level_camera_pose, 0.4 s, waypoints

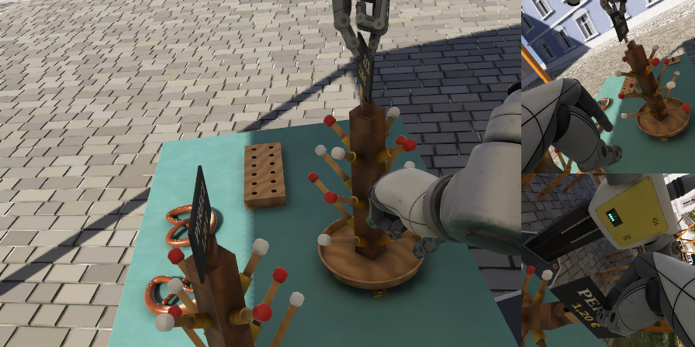R 127 321 811, 1 91 -42, 100 0 1, 0, tips 17 41 134, 18 56 135, 7 49 68, -11 47 60. L 128 450 512, 0 96 30, 50 26 -83, 12, tips 15 -31 134, 16 -71 136, 7 -47 80, -11 -44 71. Base. Camera 772, -7 54 84, 99 13 0
R532580453501591458600500501000t500500500i500500500m500500500r500500500 L532613378500596530550526417012t500500500i500500500m500500500r500500500 B500500500

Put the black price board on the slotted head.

Rt500513496i502489495m500499501 L532612378500596530550526417012
